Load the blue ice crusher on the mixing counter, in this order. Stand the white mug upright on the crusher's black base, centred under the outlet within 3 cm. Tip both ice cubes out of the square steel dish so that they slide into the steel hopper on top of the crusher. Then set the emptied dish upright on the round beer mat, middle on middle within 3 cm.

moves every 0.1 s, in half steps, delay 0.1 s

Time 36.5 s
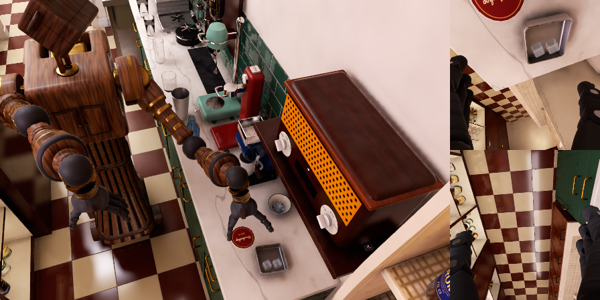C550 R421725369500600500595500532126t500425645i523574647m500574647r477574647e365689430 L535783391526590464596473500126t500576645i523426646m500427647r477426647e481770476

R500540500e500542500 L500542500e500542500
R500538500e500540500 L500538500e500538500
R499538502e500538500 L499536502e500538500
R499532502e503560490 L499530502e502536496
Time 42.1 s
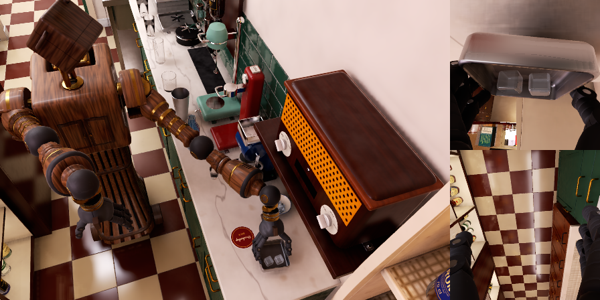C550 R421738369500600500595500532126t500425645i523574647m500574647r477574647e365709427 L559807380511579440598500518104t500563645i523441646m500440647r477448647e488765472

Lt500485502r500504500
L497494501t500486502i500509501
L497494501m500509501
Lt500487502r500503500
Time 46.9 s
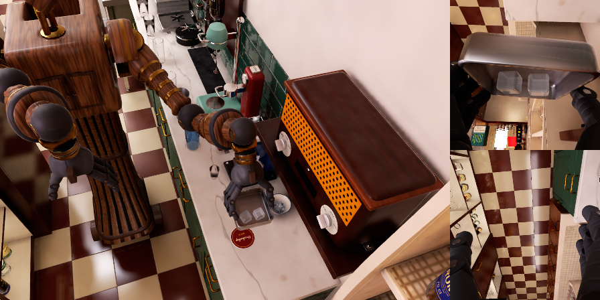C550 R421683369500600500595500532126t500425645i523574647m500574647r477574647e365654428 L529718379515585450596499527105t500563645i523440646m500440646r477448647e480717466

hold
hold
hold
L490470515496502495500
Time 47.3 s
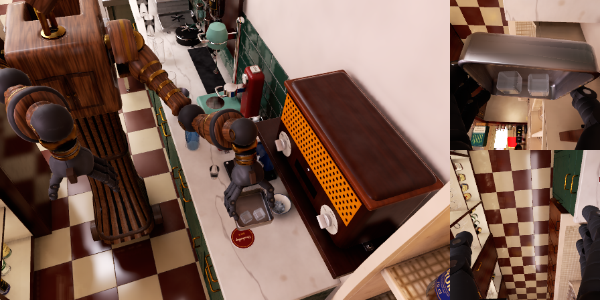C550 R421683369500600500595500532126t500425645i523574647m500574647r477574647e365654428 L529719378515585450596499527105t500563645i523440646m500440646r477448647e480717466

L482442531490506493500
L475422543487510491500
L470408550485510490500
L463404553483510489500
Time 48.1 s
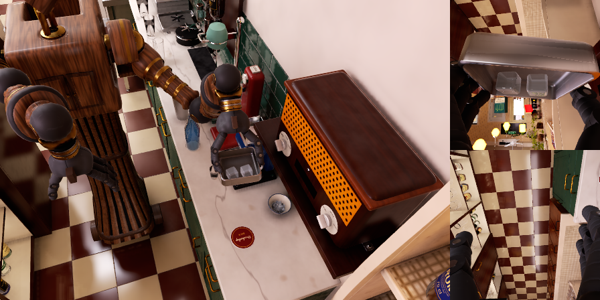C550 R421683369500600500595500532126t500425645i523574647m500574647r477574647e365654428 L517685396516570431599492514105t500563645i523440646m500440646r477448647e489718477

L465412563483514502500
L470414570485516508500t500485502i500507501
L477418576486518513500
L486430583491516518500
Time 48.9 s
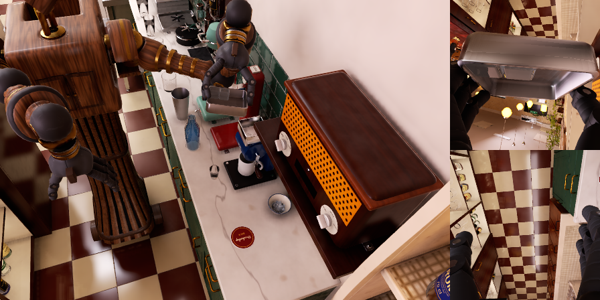C550 R421683369500600500595500532126t500425645i523574647m500574647r477574647e365654428 L510655430487560421599512493105t500563645i523440646m500440646r477448647e507700506

L538500605512508524500
L542514601516508522500
L544526597519508516500
L543540590524508510500
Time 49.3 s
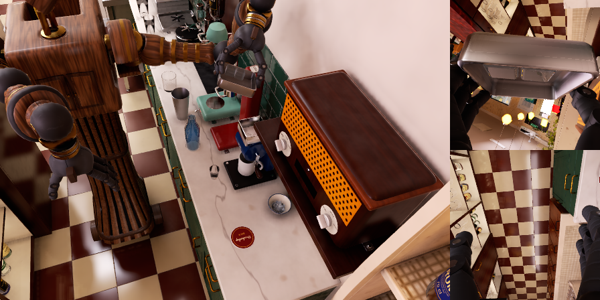C550 R421683369500600500595500532126t500425645i523574647m500574647r477574647e365654428 L518657453471564429595531489105t500563645i523440646m500440646r477448647e510693529

L543552583527508505500e488462579
L542562571530510500500e489470555
L538564562531512496500e491478534
Re500502500 L524552541525510495500e487458543
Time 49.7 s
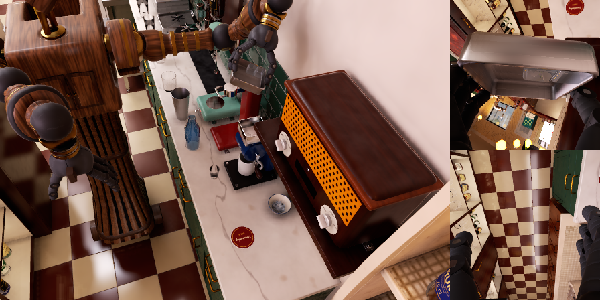C550 R421683369500600500595500532126t500425645i523574647m500574647r477574647e365654428 L528669471465576445593535489105t500563645i523440646m500440646r477448647e507686546

L513530518516506495500e480440548
Re500504500 L506518510511504497500e486452527
L504516509509504496500
L506518510509506496500
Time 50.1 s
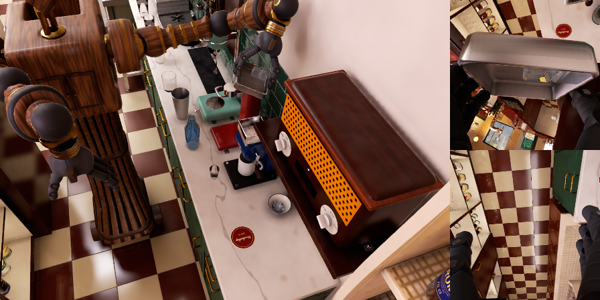C550 R421683369500600500595500532126t500425645i523574647m500574647r477574647e365653428 L532677475465583457593534489105t500563645i523440646m500440646r477448647e505676554

L509520509508506497500
L511522510510506498500
L518542514516510495500
L524566519525516491500
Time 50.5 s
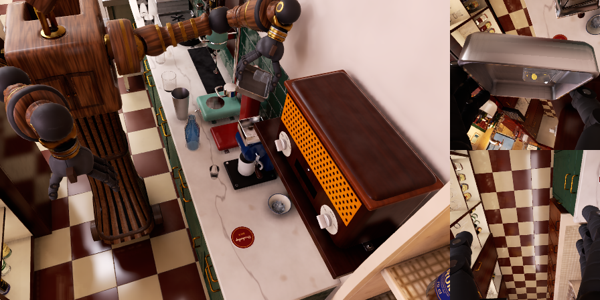C550 R421683369500600500595500532126t500425645i523574647m500574647r477574647e365653428 L534682477465587465594533486105t500563645i523440646m500440646r477448647e504673554

L528582519528522490500
L531588518528524490500
L531592518526526489500
L533594519525526491500
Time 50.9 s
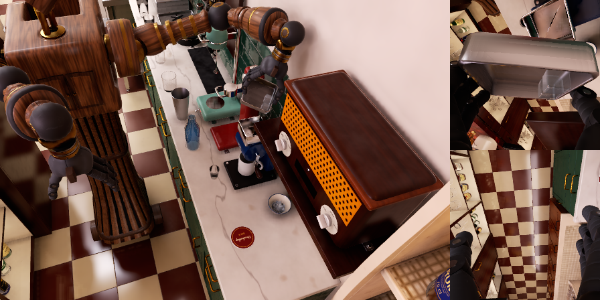C550 R421683369500600500595500532126t500425645i523574647m500574647r477574647e365653428 L541702482468594490593529476105t500563645i523440646m500440646r477448647e504667551

L530584520522528491500
L525566522522528491500
R497498501 L515538519522528493500
L507510513522530496500
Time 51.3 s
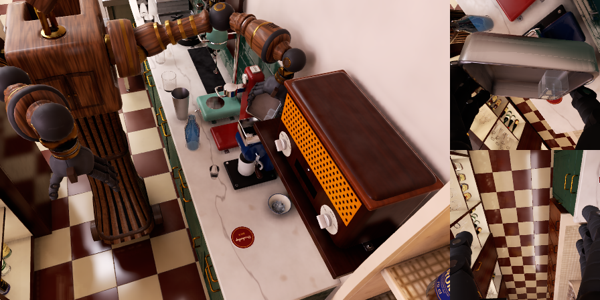C550 R421683369500600500595500532126t500425645i523574647m500574647r477574647e365653428 L547720487473595513588530462105t500563645i523440646m500440646r477448647e504663544

L503498508523530494500
L499496506523528494500
L499498506522528493500
L500498504522528491500
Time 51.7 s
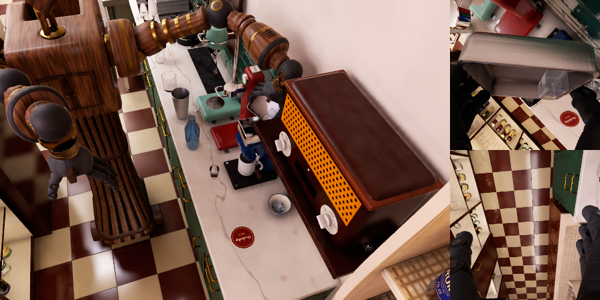C550 R421683369500600500595500532126t500425645i523574647m500574647r477574647e365654428 L548720489483592535578535449105t500563645i523440646m500440646r477448647e503655534

L498500504522528491500
L495500502522528489500
L493500501523528487500
L491500500523528487500
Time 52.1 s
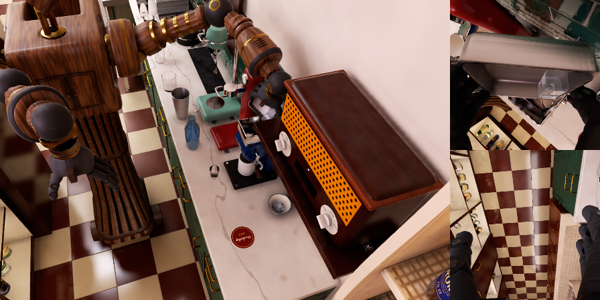C550 R421683369500600500595500532126t500425645i523574647m500574647r477574647e366654427 L549721490500585553569538438105t500563645i523440646m500440646r477448647e502651529

L489502499521526486500
L488502498522526484500
L488504498521524482500
L486504497519524481500
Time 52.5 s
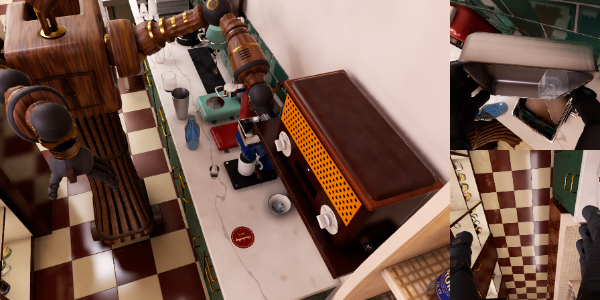C550 R421683369500600500595500532126t500425645i523574647m500574647r477574647e366655427 L547721490521574564560542432105t500563645i523440646m500440646r477448647e500648526

L484504496520524479500
L482506495521522477500
L480506494521518477500
L480504492519514476500
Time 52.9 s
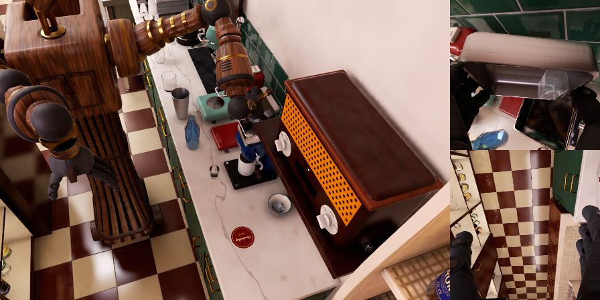C550 R421683369500600500595500532126t500425645i523574647m500574647r477574647e366655427 L544722489544558569555543428105t500563645i523440646m500440646r477448647e499647522

L482504491516510477500
Re498492504 L484502492516506479500
L486502493515502481500
L486504493513502480500
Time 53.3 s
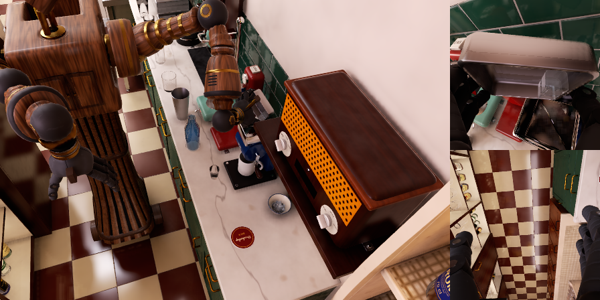C550 R421683369500600500595500532126t500425645i523574647m500574647r477574647e365654428 L541723487558539572557543430105t500563645i523440646m500440646r477448647e497644511

L486506493513500480500
L486504493515500481500
L488504492514500482500
L488506492510500485500
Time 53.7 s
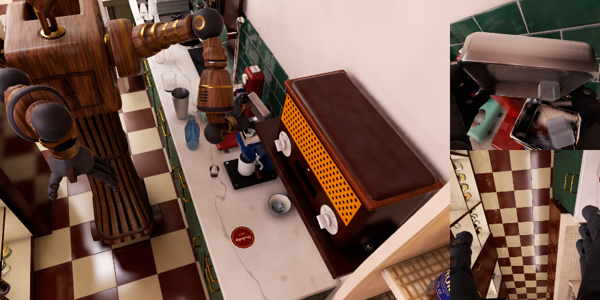C550 R421683369500600500595500532126t500425645i523574647m500574647r477574647e365654428 L538724486563522575563541434105t500563645i523440646m500440646r477448647e493645498

L493504496506500489500
hold
hold
hold
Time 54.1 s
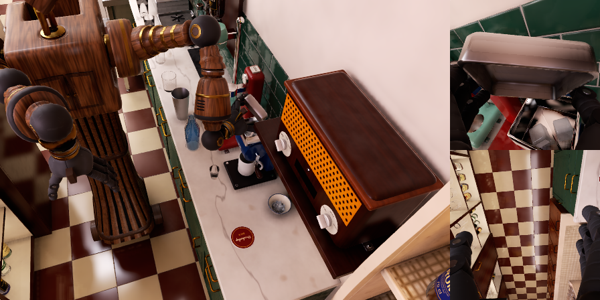C550 R421683369500600500595500532126t500425645i523574647m500574647r477574647e365654428 L537725485564515575566539436105t500563645i523440646m500440646r477448647e491646491

hold
hold
L498498499
hold
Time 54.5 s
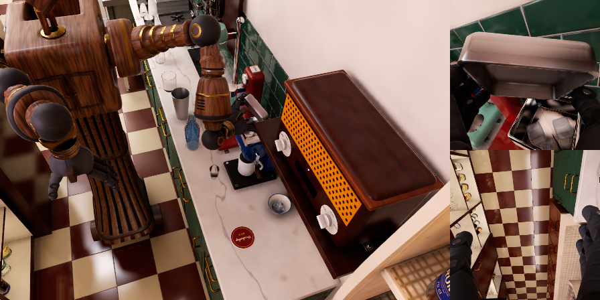C550 R421683369500600500595500532126t500425645i523574647m500574647r477574647e365654428 L537725485564515575566539436105t500563645i523440646m500440646r477448647e491646491

hold
hold
hold
hold
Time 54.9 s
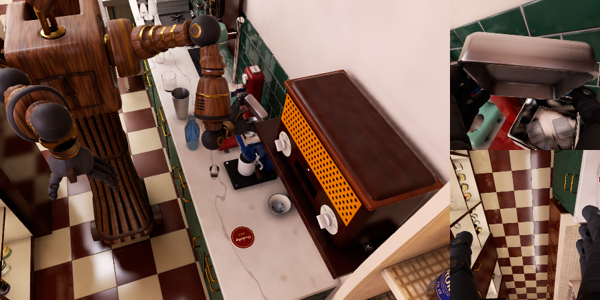C550 R421683369500600500595500532126t500425645i523574647m500574647r477574647e365654428 L537725485564515575566539436105t500563645i523440646m500440646r477448647e491646491

L496496500489498499500
L493494501479496498500
L490492502470494498500
L487492502465492498500
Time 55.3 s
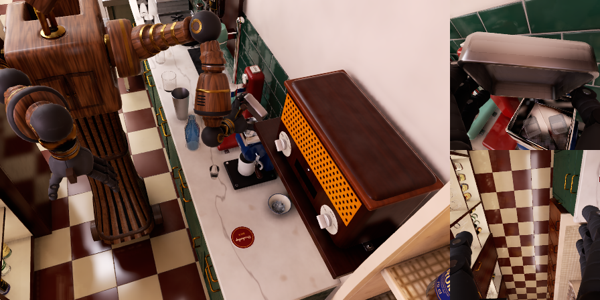C550 R421683369500600500595500532126t500425645i523574647m500574647r477574647e365654428 L536724485563523574568531433105t500563645i523440646m500440646r477448647e492644494

L487490500465490498500
L486492497465490498500
L486492493465490498500
L486494493465490498500
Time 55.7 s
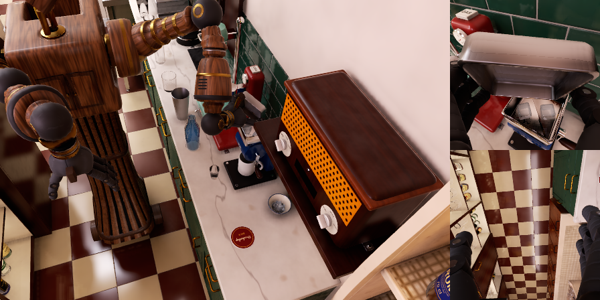C550 R421683369500600500595500532126t500425645i523574647m500574647r477574647e365654428 L533723484558542570573511432105t500563645i523440646m500440646r477448647e492640504

L484494492465488498500
L482492491467488499500
L481492488467488499500
L482494486466486500500
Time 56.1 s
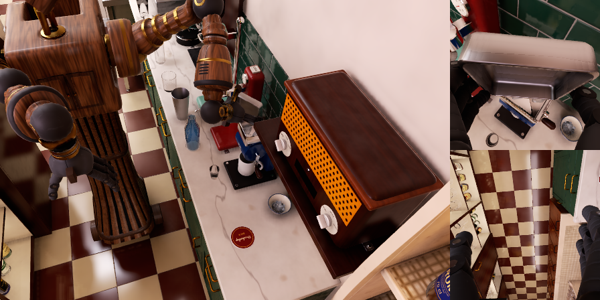C550 R421683369500600500595500532126t500425645i523574647m500574647r477574647e365654428 L529722482553559561579493439105t500563645i523440646m500440646r477448647e493637514

L483496485466486500500
L481496484466484500500
L480496483468484501500
L479498480467484503500
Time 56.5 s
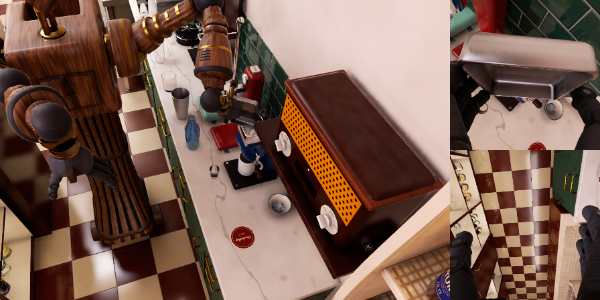C550 R421683369500600500595500532126t500425645i523574647m500574647r477574647e365654428 L525722478546574549585479452105t500563645i523440646m500440646r477448647e493637523

L478500477467484503500
L478502477470484502500
L477508475470482502500
L475514469469482504500
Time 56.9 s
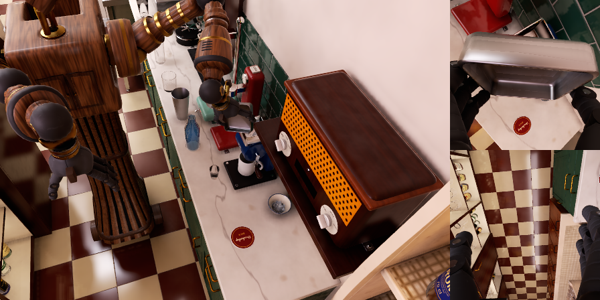C550 R421683369500600500595500532126t500425645i523574647m500574647r477574647e365654428 L520723472539585534591471470105t500563645i523440646m500440646r477448647e494638530

L474524464467482503500
L474530459468484501500
L477536454467486499500
L479542449467486499500
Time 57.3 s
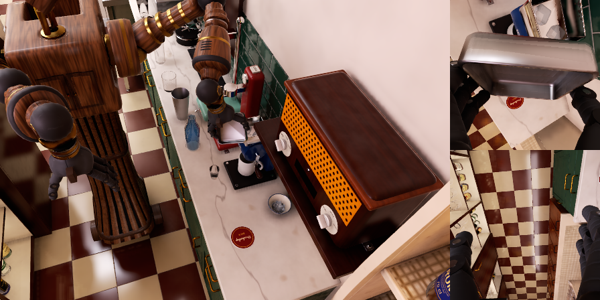C550 R421683369500600500595500532126t500425645i523574647m500574647r477574647e365654428 L515729463534593517594467490105t500562645i523440646m500440646r477448647e495639532

L484542444467486499500
L490538441465486498500
L497532440465486498500
L504528441466484500500
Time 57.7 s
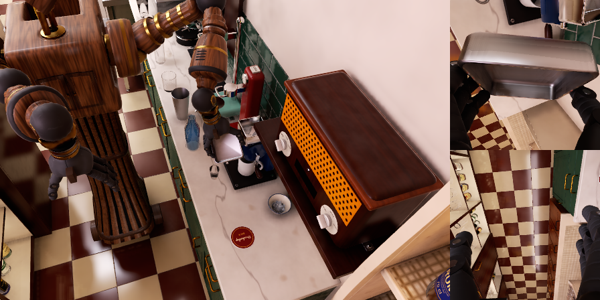C550 R421683369500600500595500532126t500425645i523574647m500574647r477574647e365654428 L512739450534594496594466510105t500562645i523440646m500440646r477448647e495639526

L509524439466484500500
L514522438466484500500
L521518434467484503500
L526514432466484505500
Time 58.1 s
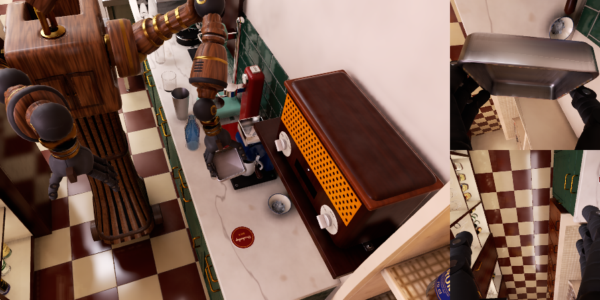C550 R421683369500600500595500532126t500425645i523574647m500574647r477574647e365654428 L514744436535591477591472530105t500562645i523440646m500440646r477448647e494638517

L533514432468484506500
L539512433468484506500
L546508429468484506500
L548506428469484507500
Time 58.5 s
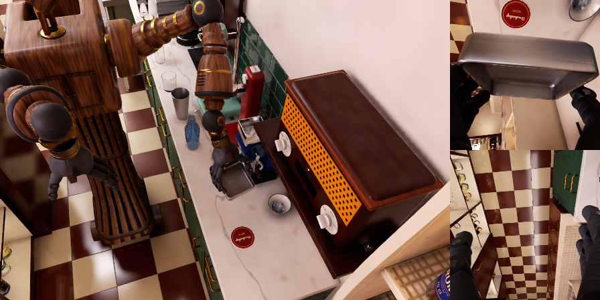C550 R421683369500600500595500532126t500425645i523574647m500574647r477574647e365654428 L521748420534585460587487547105t500562645i523440646m500440646r477448647e493639507

L541502438474486507500
L532500456481492506500
L518498478490496502500
hold
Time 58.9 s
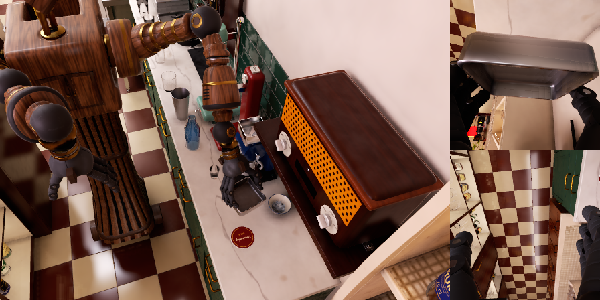C550 R421683369500600500595500532126t500425645i523574647m500574647r477574647e365654428 L529749407534579450583500556105t500562645i523440646m500440646r477448647e492642497

hold
L499496502
L500498500
R498506499e499502502 L500504500e501506503
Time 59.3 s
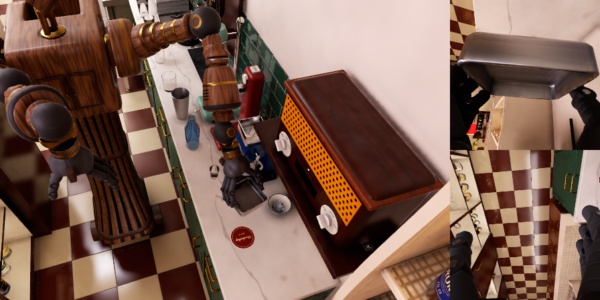C550 R421683369500600500595500532126t500425645i523574647m500574647r477574647e365654428 L529748407535579449583500556105t500562645i523440646m500440646r477448647e491643496

R500514500e499512502 L500514500e501516503
R499524502e500526500 L500524500e501526503
R499532502e500536500 L499532502e501534503
R499542502e498530504 L499542502e502542501
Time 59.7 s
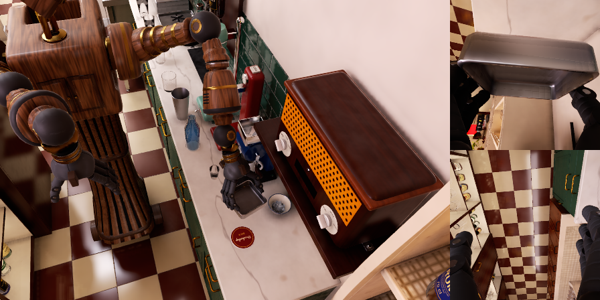C550 R421687369500600500595500532126t500425645i523574647m500574647r477574647e365657428 L530753407535579449583500556105t500562645i523440646m500440646r477448647e491646496

R499550502e495512513 L498548499e502546496
R497550501e496518512 L498550499e502546496
R497546501e499536502 L499546502e503544499
R499542502e500542500 L499540502e501542503
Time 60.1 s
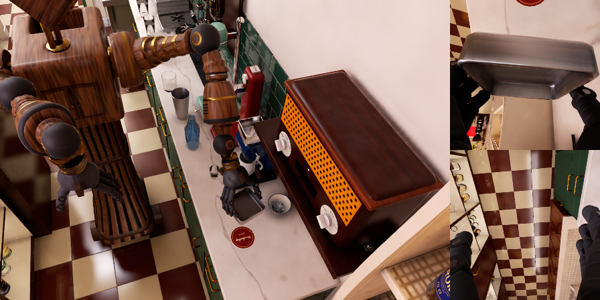C550 R421698369500600500595500532126t500425645i523574647m500574647r477574647e365663430 L530764407535579449583500556105t500562645i523440646m500440646r477448647e491656495

R499540502e500542500 L499538502e501542503
R499540502e500542500 L499540502e501542503
R499542502e500542500 L497540501e502542501
R499542502e500542500 L497540501e500542500
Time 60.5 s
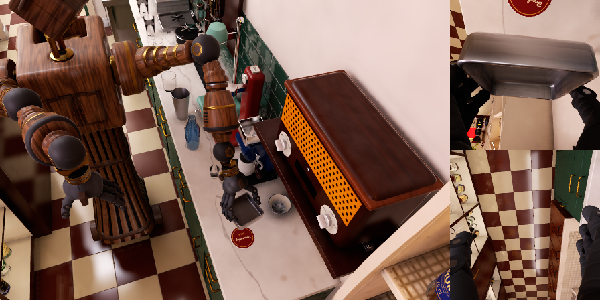C550 R421708369500600500595500532126t500425645i523574647m500574647r477574647e365672430 L530774407535579449583500556105t500562645i523440646m500440646r477448647e492666495

R499540502e500542500 L500540500e502542501
R499540502e500542500 L500540500e501542503
R499542502e500544500 L499542502e502542501
R499540502e500542500 L497540501e501542503
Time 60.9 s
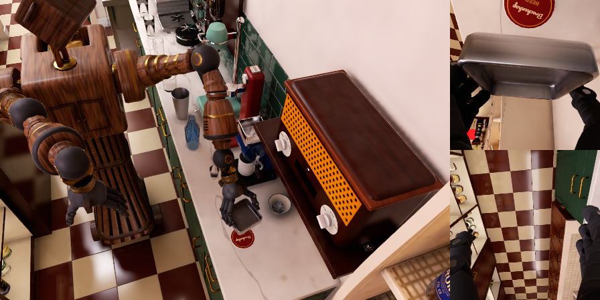C550 R421718369500600500595500532126t500425645i523574647m500574647r477574647e365682430 L530783407535579449583500556105t500562645i523440646m500440646r477448647e491676495

R497540501e500542500 L497538501e501542503
R497542501e500542500 L499540502e501542503
R497544501e500544500 L499542502e502544501
R500542500e500544500 L500542500e502544501
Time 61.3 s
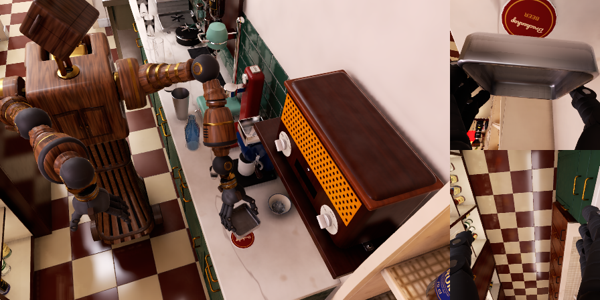C550 R421727369500600500595500532126t500425645i523574647m500574647r477574647e365692430 L529793407535579449583500556105t500562645i523440646m500440646r477448647e491685495

R500536500e502550496 L500536500e501540503
R499528502e506572485 L499526502e500534509
R499518502e504552488 L497516501e501524507
hold
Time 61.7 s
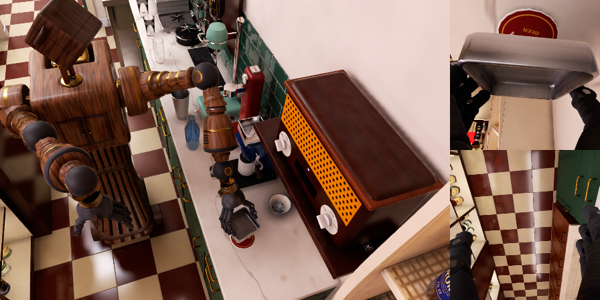C550 R421735369500600500595500532126t500425645i523574647m500574647r477574647e365704428 L530801407535579449583500556105t500562645i523440646m500440646r477448647e491694496

hold
hold
hold
hold
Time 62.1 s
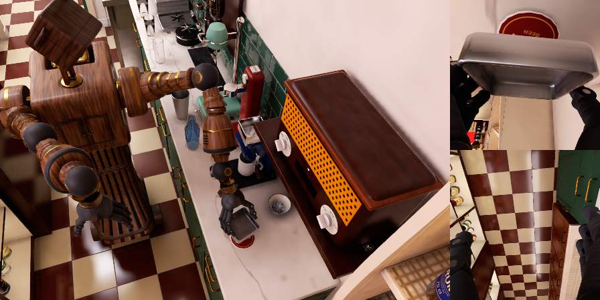C550 R421735369500600500595500532126t500425645i523574647m500574647r477574647e365706428 L529801407535579449583500556105t500562645i523440646m500440646r477448647e491695496

L506520492
L510540485
L508548484
L507544486
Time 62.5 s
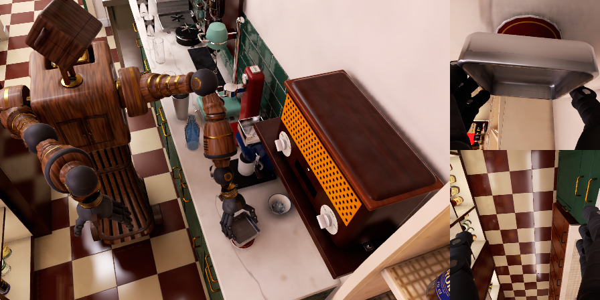C550 R421735369500600500595500532126t500425645i523574647m500574647r477574647e365707428 L531807405535579449583500556105t500562645i523440646m500440646r477448647e491698491

L505534491
L502524496
L500516500
L500514500
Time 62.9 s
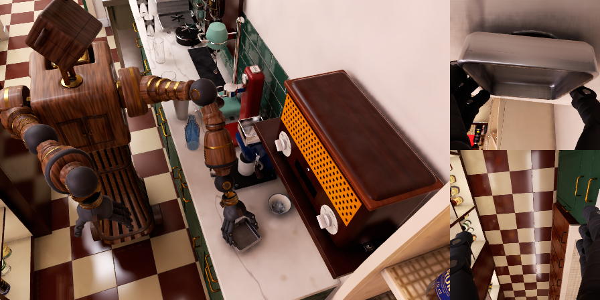C550 R421735369500600500595500532126t500425645i523574647m500574647r477574647e366707427 L532815403535579449583500556105t500562645i523440646m500440646r477448647e490703484

Re499494502
hold
hold
L499500502
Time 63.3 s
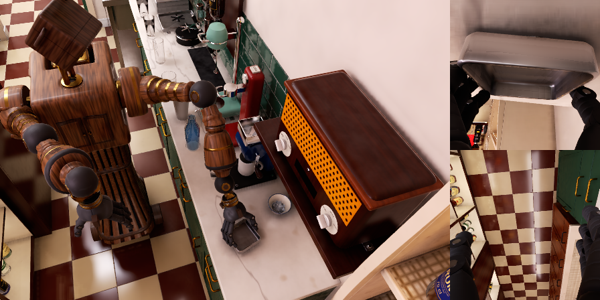C550 R421735369500600500595500532126t500425645i523574647m500574647r477574647e365706428 L532816403535579449583500556105t500562645i523440646m500440646r477448647e490704483

Lt500489502i500505501m500507501r500502500
Lt500496501i500502500m500502500r500501500
Lt500501500i500499500m500499500r500499500
Lt500502500i500498500m500498500r500498500
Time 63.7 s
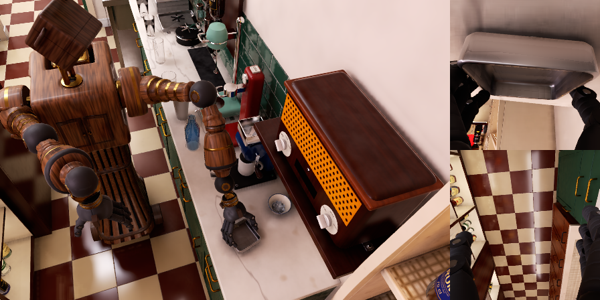C550 R421735369500600500595500532126t500425645i523574647m500574647r477574647e365706428 L532816403535579449583500556106t500563645i523439646m500439646r477448647e490704483

Lt500503500i500497500m500497500r500496500
Lt500504500i500496500m500496500r500495500
Lt500507500i500492500m500492500r500486500
Li500495501m500495501r500485500
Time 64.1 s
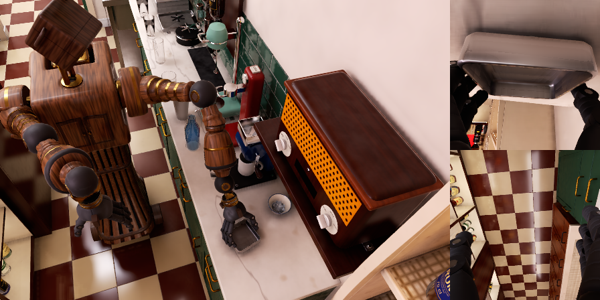C550 R421735369500600500595500532126t500425645i523574647m500574647r477574647e365706428 L532816403535579449583500556114t500567645i523435646m500435646r477444647e490704483

Lt500503500r500484499
L500500500r500494499
Lm500501500r500499500
Lr500503500
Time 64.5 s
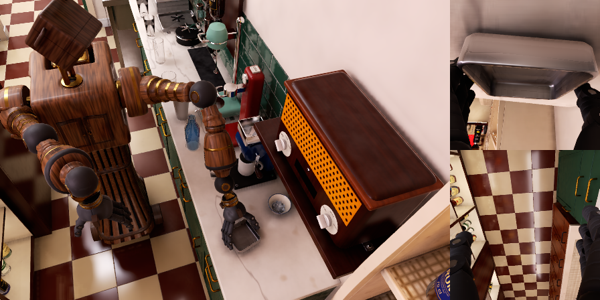C550 R421735369500600500595500532126t500425645i523574647m500574647r477574647e365706428 L532816403535579449583500556122t500571645i523431647m500431647r477429646e490704483

L500496500t500504500i500496500m500496500r500498500
L500486500t500505500i500495500m500495500r500496500
L499472502r500496500
L498460504
